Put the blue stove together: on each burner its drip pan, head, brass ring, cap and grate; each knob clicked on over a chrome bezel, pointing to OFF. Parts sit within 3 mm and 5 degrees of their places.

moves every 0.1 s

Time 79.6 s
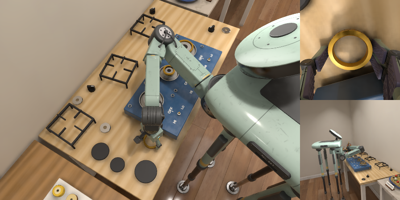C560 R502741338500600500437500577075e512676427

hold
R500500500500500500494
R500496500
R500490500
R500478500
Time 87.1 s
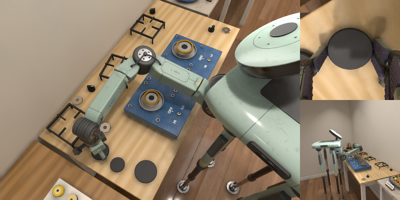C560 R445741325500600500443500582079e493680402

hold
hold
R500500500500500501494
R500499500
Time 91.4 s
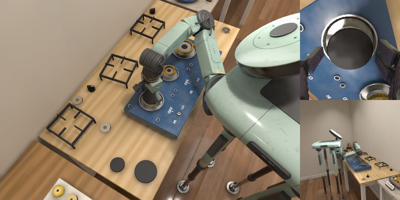C560 R502717382500600500444500583092e557675450

R500495499
R499490497
R493486487
R487487475
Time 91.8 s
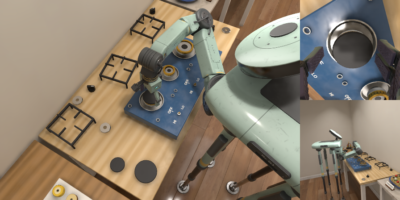C560 R500713378500600500443500583092e555672449

R479493460
R474501450e444487474
R472509447e437499471
R472515446e436509468
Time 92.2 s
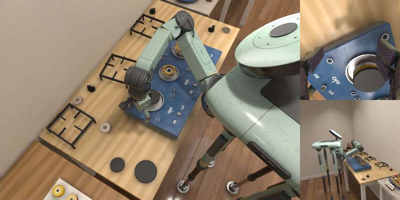C560 R489714356501600501444500583092e532666438

R473519446e440513465
R473521446e448509461
R472522447
R472522447
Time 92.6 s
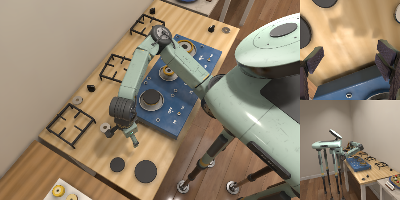C560 R477723333501600501443500582092e508670420

R474521449
R476520453
R479518461
R483516469
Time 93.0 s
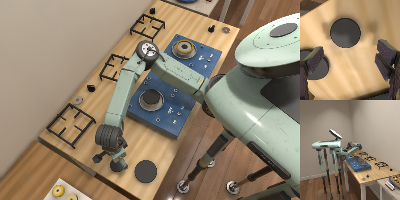C560 R467731314501600501443500582092e495672401

R490512483
R496509493
R498505498
hold
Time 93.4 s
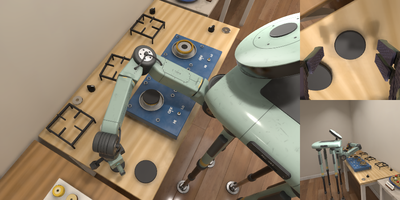C560 R465734310500600500444500583092e493674396

hold
hold
R500507500500500500488
R501513500
R501513501
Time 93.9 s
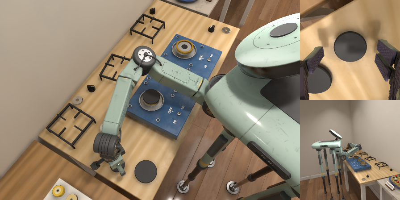C560 R465737310500600500444500583092e492675396

R500510501
hold
hold
hold
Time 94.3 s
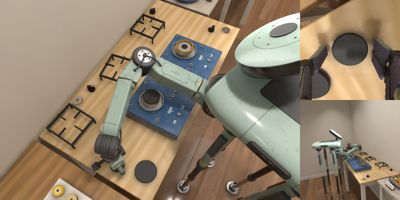C560 R465740310500600500444500583080e492676397

R500500500
hold
hold
R500500500500500500478
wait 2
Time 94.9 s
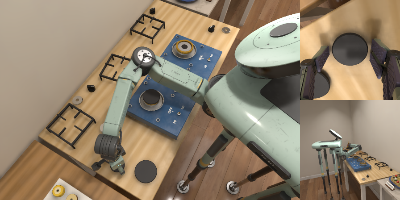C560 R465740310500600500444500583071e492676397

hold
hold
hold
hold
R500500500500500500494
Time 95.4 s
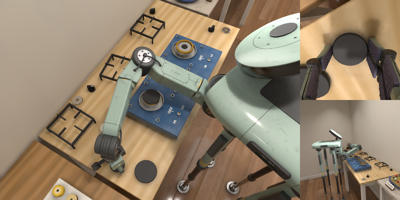C560 R465740310500600500444500583062e492676397

R500497500
R501492501
R505485508
R511478520
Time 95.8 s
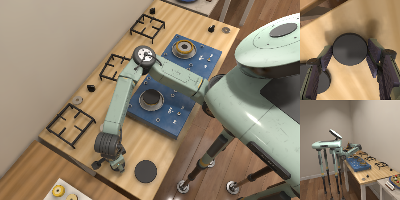C560 R466737312500600500443500582062e493675398

R517473533e519490533
R523473544
R527474550
R529473553
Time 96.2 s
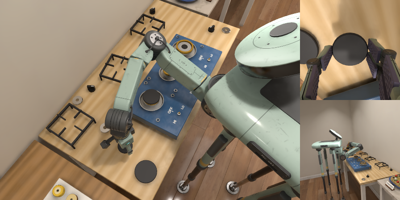C560 R475725330499600500444500583062e505670415

R528474552
R527474551
R528475553e544505539
R529477554e546510537
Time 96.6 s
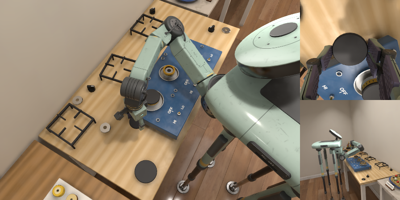C560 R488714352499600500443500582062e524669434

R529483554e547514534
R530490556e558510532
R530496556e570503527
R531499557e580499520
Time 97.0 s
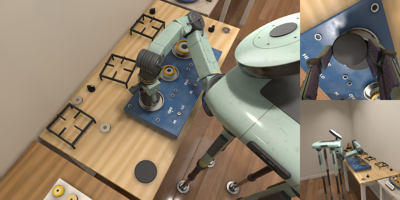C560 R501709377499600500444500583062e550674448

R531500557e583500512
R530500557e582500503
R530501556e579499494
R530503555e575499487
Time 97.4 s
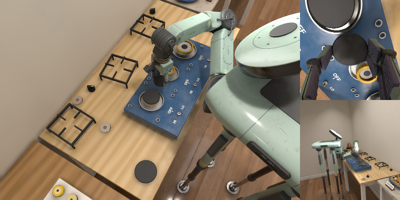C560 R514709402500600500443500582062e586674450

R526504547e559501485
R521505539e546499484
R514506528e531497487
R508507516e517500493
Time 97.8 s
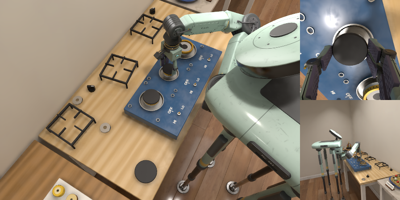C560 R524712419500600500444500583062e607674444

R503505507e507502498
hold
hold
hold
R499501500
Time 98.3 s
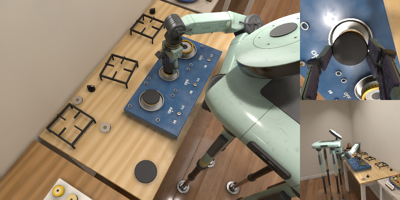C560 R524713420500600500444500583062e609675443

R499503500
R499504500
R499505500
R500505500
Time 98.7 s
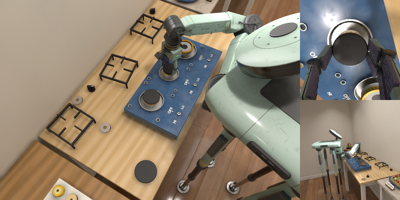C560 R524715420500600500444500583062e608675444

R500505500
R500504500
hold
hold
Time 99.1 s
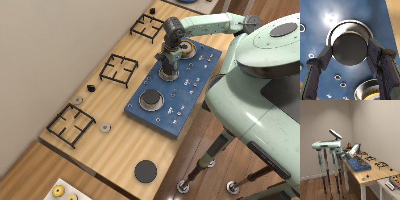C560 R524716420500600500444500583062e609676444

R500501500500500500513
hold
hold
hold
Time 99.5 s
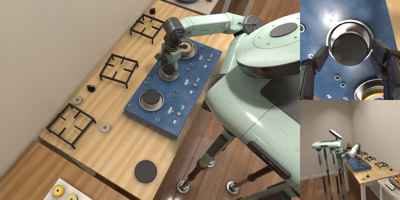C560 R524717420500600500444500583076e609676444

hold
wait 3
R500494500500500500536
R500488498
R497485487
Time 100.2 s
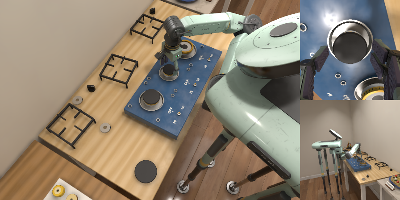C560 R524714420500600500444500583079e608675444

R493486473
R487491457
R482497447
R477500441e444486510
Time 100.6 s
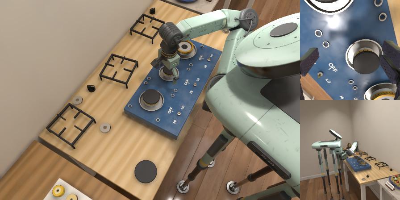C560 R519710403500600501443499582111e598665443

R476501441e429499515
R478501440e424499509
R483500439e422500501
R490501437e421503493
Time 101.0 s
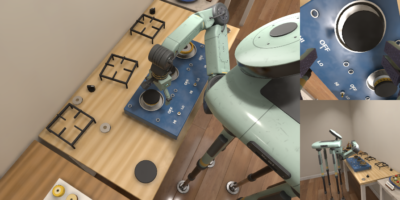C560 R510710377500600501444499583112e565663446

R494503437e420505485
R493508439e420508477
R491515439e421511469
R488521442e426515462
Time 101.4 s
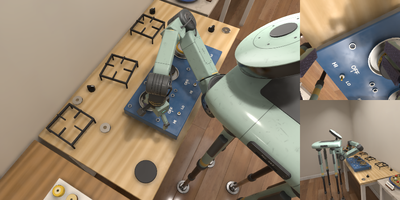C560 R506714350500600501444499583112e530665435

R487524443e434515457
R486527443e440518452
R486527444e451514451
R486526444e462505450
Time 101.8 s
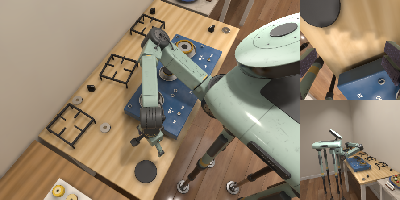C560 R501725325501600501444500583112e503671414

R486525447e470502451
R489522458e479504461
R491519467e485505470
R494514480e491506482
